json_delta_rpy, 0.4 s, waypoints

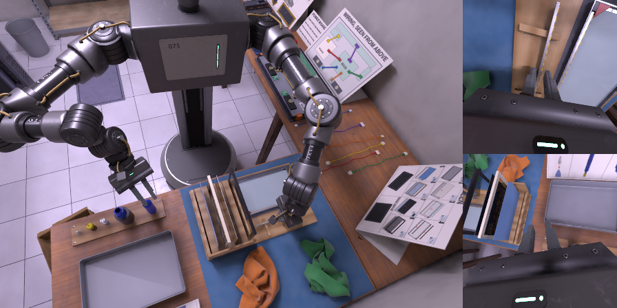R 536 -216 244, 57 30 -76, 46 -89 0, 22. L 641 245 39, 0 0 -100, -100 -10 0, 17. Base. Camera 798 -78 977, -44 18 -88, 23 97 8

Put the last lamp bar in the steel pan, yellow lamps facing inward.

{"right": {"position": {"x": 0.1, "y": 0.2, "z": 0.3}}, "left": {"position": {"x": 0.1, "y": -0.3, "z": -9.0}, "rotation": {"roll": 0.0, "pitch": -0.1, "yaw": 0.0}}, "base": {"forward": 0.0, "left": 0.0, "turn_left": 0.1}}
